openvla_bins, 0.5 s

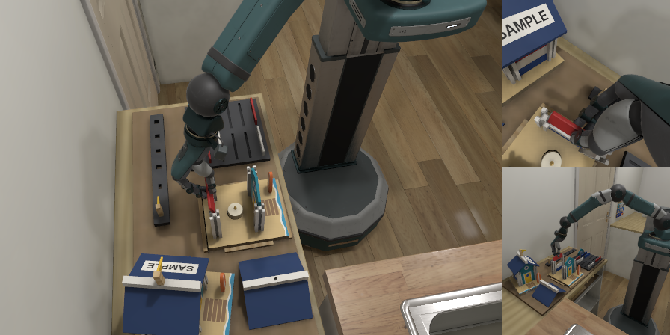R -96 50 839, 40 62 67, -91 33 24, 3, tips 15 37 125, 22 55 126, 4 56 126. Base. Camera 1741, 1 -56 -83

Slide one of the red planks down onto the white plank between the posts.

130 128 128 128 128 128 0 129 127 128 128 128 128 128 128 128 128 128 128
